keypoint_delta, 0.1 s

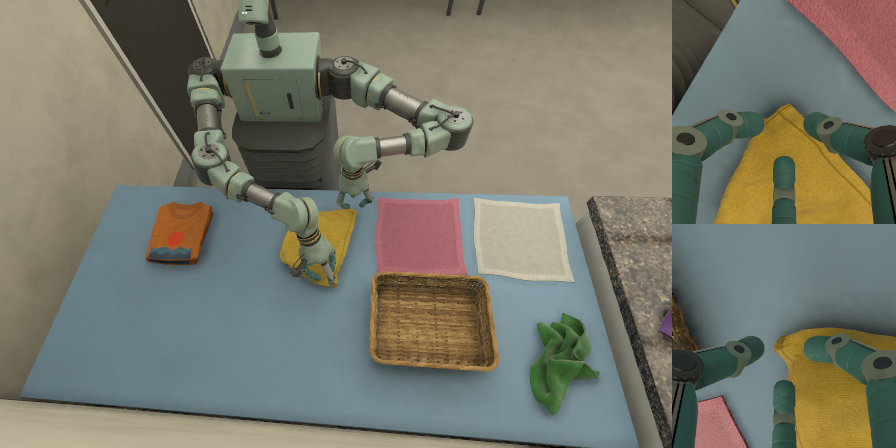R -93 962 381, 20 93 -31, -50 37 79, 35, tips 0 -25 147, 22 13 146, -22 13 146. L -8 961 631, 0 100 0, 90 0 -43, 35, tips 0 25 147, 22 -13 147, -22 -13 147. Base. Camera 1835, -6 87 49, 100 7 0

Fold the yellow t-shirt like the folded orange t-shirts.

R501502499490501500500497496t500500500i501500500m500500500 L499501499495501492503501506t500500500i500500500m500500500 B500500500
